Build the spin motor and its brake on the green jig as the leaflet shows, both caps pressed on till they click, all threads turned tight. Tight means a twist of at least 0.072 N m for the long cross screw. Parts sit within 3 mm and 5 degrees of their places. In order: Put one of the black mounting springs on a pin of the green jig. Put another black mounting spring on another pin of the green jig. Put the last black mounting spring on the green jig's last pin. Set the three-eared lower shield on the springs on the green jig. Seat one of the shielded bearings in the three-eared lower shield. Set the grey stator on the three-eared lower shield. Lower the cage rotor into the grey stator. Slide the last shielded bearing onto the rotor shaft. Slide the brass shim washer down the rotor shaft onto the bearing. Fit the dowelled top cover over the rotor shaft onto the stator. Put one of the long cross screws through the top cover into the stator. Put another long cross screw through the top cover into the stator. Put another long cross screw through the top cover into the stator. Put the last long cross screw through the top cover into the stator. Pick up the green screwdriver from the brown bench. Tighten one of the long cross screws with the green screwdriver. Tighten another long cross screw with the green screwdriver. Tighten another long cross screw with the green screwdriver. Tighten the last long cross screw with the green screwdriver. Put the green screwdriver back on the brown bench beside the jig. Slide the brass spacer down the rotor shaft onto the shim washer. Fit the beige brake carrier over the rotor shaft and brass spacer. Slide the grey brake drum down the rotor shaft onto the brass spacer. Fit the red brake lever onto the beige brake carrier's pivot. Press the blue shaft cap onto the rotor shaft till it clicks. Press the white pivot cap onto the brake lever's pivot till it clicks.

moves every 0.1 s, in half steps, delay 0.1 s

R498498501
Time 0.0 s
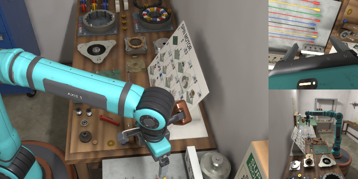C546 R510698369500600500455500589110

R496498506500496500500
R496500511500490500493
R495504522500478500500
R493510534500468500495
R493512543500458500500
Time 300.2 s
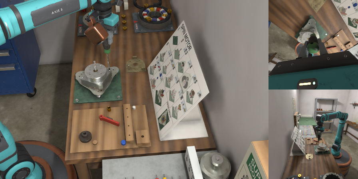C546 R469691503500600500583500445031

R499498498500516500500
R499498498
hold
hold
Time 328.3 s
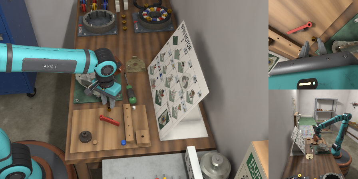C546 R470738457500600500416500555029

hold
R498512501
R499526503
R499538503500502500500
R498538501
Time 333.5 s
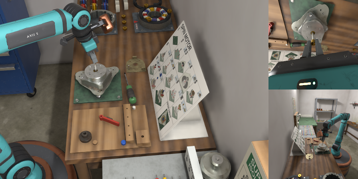C546 R455711497515599508455500589014

R500500500489500520500
R499502498492500517500
R497506499494500511500
R497506497
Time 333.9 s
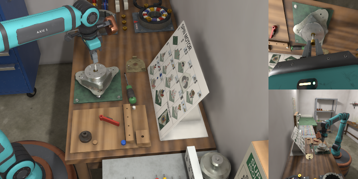C546 R455712498503600501455500589014

hold
hold
hold
R499510498
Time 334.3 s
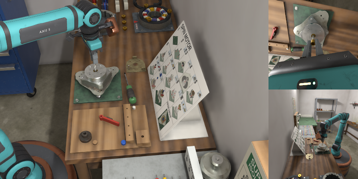C546 R455713497500600500455500589014

R499524498
R499544498
R497556499
R497556499
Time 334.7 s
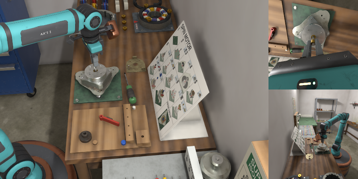C546 R455718497500600500455500589014

R497546499500500500510
R499526498
hold
hold
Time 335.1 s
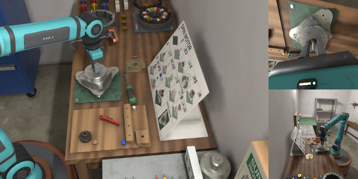C546 R455725497500600499455500589024

hold
hold
R497482499
R497460499
R497426499
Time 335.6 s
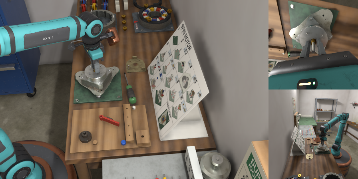C546 R455724497500600500455500589024

R501402502
R516394517500504500500
R536406537500510500500
R559446559500516500500
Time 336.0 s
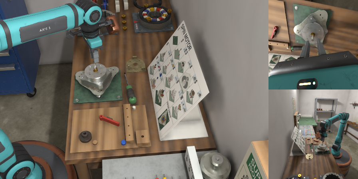C546 R456709499500600500456500590024

R577486575500520500500
R586518584500522500500
R589532587500522500500
R587536588500522500500
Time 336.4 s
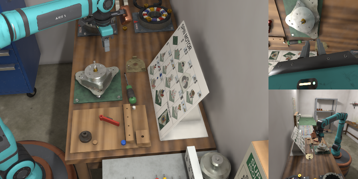C546 R469706512500600500467500594024

R587536586502524499497
R587536588502524499500
R587538586502522499500
R583548583500520500500
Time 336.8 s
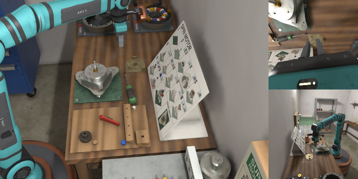C546 R484713527500600500480500598021

R577562575500520500500
R558582557501516497500
R539596538501510497500
R519588518
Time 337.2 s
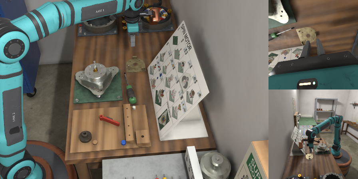C546 R496724539500600499491501600021

R507568506
R502542499
R499520498
R499508498
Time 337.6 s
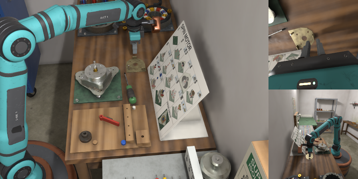C546 R498736541500600500492500600021

hold
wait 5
R500496496
hold
hold
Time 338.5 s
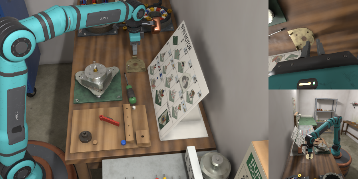C546 R498737541500600500492500600021

hold
hold
R497508499
R497520499
R499538498
